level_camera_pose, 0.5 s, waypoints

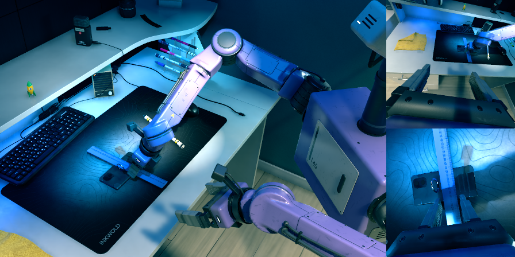R -142 967 972, -35 91 21, 51 0 86, 44. L 39 706 611, -63 57 53, 64 -1 77, 94. Camera 997, 3 63 78, 100 -4 0
R464742493465591521551500586044 L510677403437557553564499577094

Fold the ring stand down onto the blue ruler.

R462733493464591522539493592044
